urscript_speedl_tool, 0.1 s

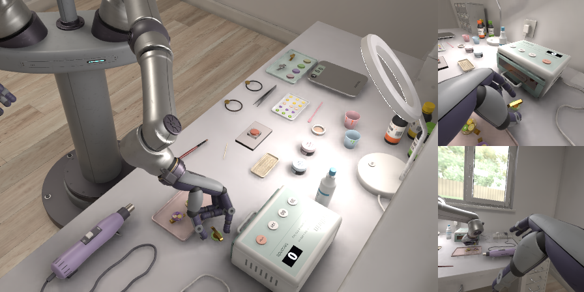R -437 617 727, 70 68 -20, 27 -51 -82, 106, tips 16 -12 136, 28 115 137, 6 116 138, -18 116 134. L 24 817 545, 21 80 -57, -89 -8 -44, 16, tips 16 -25 137, 25 -77 138, 5 -37 98, -11 -31 88. Camera 835, 3 71 70, 100 -4 0

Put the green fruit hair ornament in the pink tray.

speedl(in_tool([0.000, 0.000, 0.000, 0.00, 0.00, 0.00]), a=5) # right
rq_move(0) # right
set_thumb([0.000, 0.000, 0.000]) # right
set_index([0.000, 0.000, 0.000]) # right
set_middle([0.000, 0.000, 0.000]) # right
set_ring([0.000, 0.000, 0.000]) # right
speedl(in_tool([-0.001, 0.000, 0.007, 0.00, 0.00, 0.00]), a=5) # left
rq_move(216) # left
set_thumb([0.000, 0.000, 0.000]) # left
set_index([0.000, 0.000, 0.000]) # left
set_middle([0.000, 0.000, 0.000]) # left
set_ring([0.000, 0.000, 0.000]) # left
